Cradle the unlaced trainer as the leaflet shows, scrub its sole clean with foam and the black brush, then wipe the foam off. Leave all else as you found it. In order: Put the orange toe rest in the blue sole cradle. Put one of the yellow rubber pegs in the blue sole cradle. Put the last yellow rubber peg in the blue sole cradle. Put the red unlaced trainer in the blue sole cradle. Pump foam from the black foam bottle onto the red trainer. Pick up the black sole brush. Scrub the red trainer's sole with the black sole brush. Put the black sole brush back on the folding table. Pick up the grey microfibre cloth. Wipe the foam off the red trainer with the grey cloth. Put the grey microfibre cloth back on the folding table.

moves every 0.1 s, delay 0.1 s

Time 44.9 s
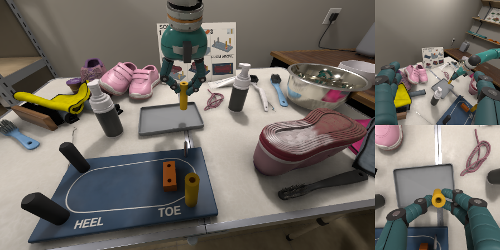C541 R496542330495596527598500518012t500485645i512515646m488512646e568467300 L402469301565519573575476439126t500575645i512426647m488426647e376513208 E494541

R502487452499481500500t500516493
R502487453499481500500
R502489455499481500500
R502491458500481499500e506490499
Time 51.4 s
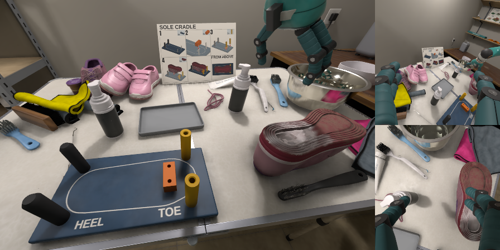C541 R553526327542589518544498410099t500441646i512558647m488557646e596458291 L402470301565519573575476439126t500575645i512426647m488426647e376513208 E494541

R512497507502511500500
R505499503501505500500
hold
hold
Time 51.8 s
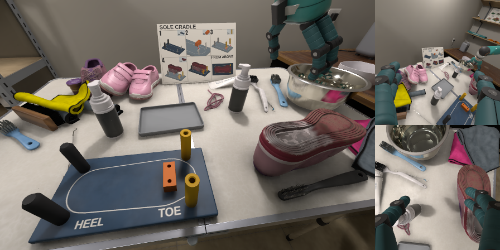C541 R558525329544589514531500405099t500441646i512558647m488557646e598458290 L402470301565519573575476439126t500575645i512426647m488426647e376513208 E494541

R499500500
hold
B499500500
B491500500
B477500500
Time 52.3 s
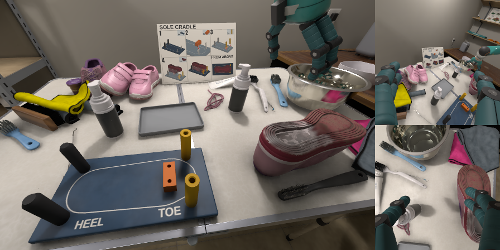C541 R557525329544588514531500405099t500441646i512558647m488557646e598457290 L402470301565519573575476439126t500575645i512426647m488426647e376513208 E494541

B462500500
B451500501
B448500501
B452500500
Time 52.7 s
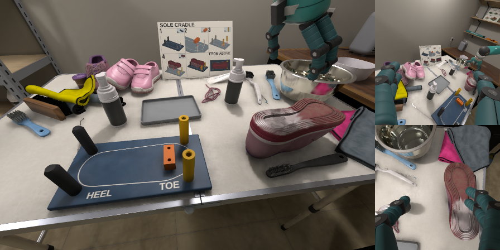C541 R557525329544588514531500405099t500441646i512558647m488557646e598458290 L402470301565519573575476439126t500575645i512426647m488426647e376513208 E494541

B462500500
B477500500
B492500500
hold
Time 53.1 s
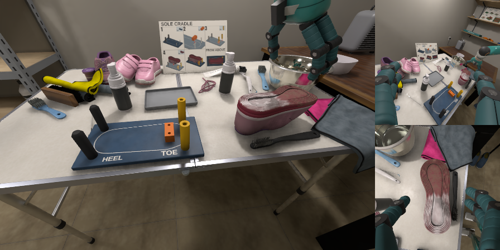C541 R557525329544588515531500405099t500441646i512558647m488557646e598458291 L402470301565519573576477439126t500575645i512426647m488426647e376513209 E494541

hold
hold
hold
hold
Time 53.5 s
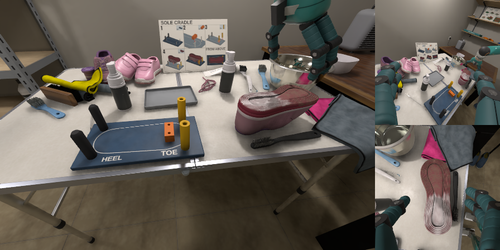C541 R557525329544588514531500405099t500441646i512558647m488557646e598457290 L402470301565519573575476439126t500575645i512426647m488426647e376513208 E494541

hold
R500506501 L504508506499500502500t500498500i500502500m500502500
R500513501 L509517512498500504500t500490500i500510500m500510500
R501520502 L513527519498499506500t500488500i500512500m500512500
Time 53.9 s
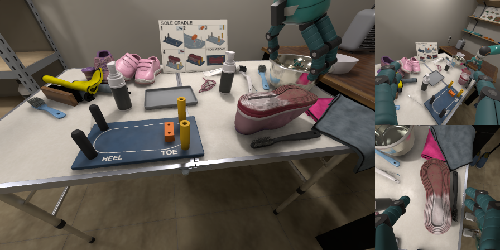C541 R557526329544588515531500405099t500441646i512558647m488557646e598458290 L402471302565520573576477439126t500575646i512427647m488427647e376513208 E494541

R501525502500499500500 L516535524497499508500t500489500i500511500m500511500
R501528502 L518538526497499509500t500492500i500511500m500511500
R500527502 L519538526497499509500t500494500i500511500m500511500
R500522501 L519538526496499509500t500495500i500511500m500511500
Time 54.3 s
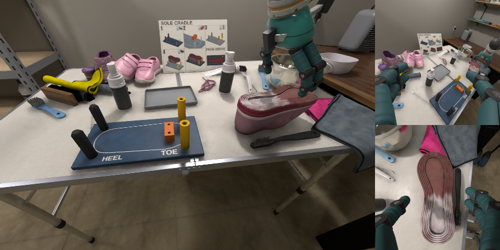C541 R558536330544588515532500405099t500441646i512558647m488557646e596464291 L409485312562530573579483441102t500560646i512441647m488441647e378515211 E494541

R500517501 L518537526496499509500t500494500i500509500m500509500e507505516
R500516500 L518537526497499509500t500493500i500504500m500504500e509507517
R500516500 L518538526497499509500t500492500i500503500m500503500e510506517
R500515500 L518538526496499509500t500501500i500502500m500502500e510505519
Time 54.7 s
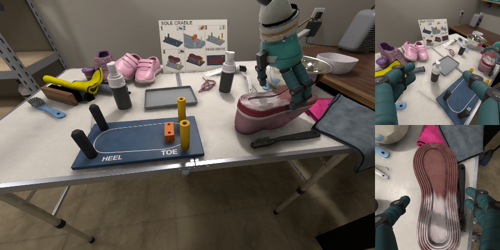C541 R558545330544588515532500405099t500441646i512558647m488557646e595468291 L417502324556542572581491442084t500553646i512453647m488453647e381517218 E494541

R500515500 L518535525497499508500t500494500i500510499m500510499
R500514499 L515530520497499507500t500497500i500501500m500501500
R500508500 L510520514498500505500t500494500i500503500m500503500
R500504500 L505510507499500503500t500499499i500496500m500496500
